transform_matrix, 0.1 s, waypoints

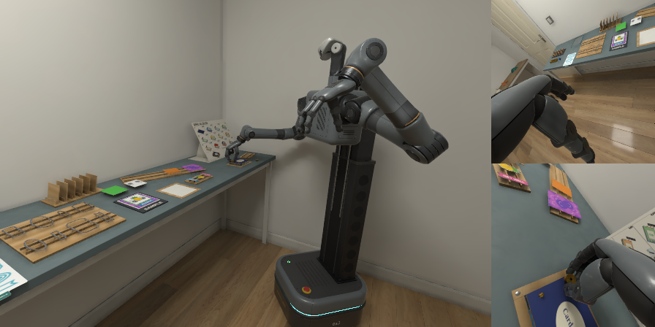R 445 -492 835, -1 2 -100, 99 -13 -1, 12, tips 16 31 123, 25 62 125, 6 59 123, -13 41 57. L 385 468 1176, 0 0 -100, -100 0 0, 96, tips 17 13 122, 29 -106 123, 6 -107 125, -18 -107 121. Base. Camera 764 1084 1257, -25 -93 -27, -97 25 3
right matrix: 0.127 0.992 -0.010 0.445 0.992 -0.127 0.019 -0.492 0.018 -0.013 -1.000 0.835; gripper: 0.012; thumb: 0.016 0.031 0.123; index: 0.025 0.062 0.125; middle: 0.006 0.059 0.123; ring: -0.013 0.041 0.057
left matrix: 0.000 -1.000 0.001 0.385 -1.000 0.000 0.000 0.468 0.000 -0.001 -1.000 1.176; gripper: 0.096; thumb: 0.017 0.013 0.122; index: 0.029 -0.106 0.123; middle: 0.006 -0.107 0.125; ring: -0.018 -0.107 0.121
base: 0.000 0.000 0.000

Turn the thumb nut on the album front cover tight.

right matrix: 0.715 0.699 -0.001 0.445 0.699 -0.715 0.012 -0.490 0.007 -0.009 -1.000 0.832; gripper: 0.000; thumb: 0.020 0.046 0.118; index: 0.024 0.050 0.121; middle: 0.006 0.055 0.121
left matrix: 0.000 -1.000 0.000 0.386 -1.000 0.000 0.000 0.468 0.000 0.000 -1.000 1.175
base: 0.000 0.000 0.001
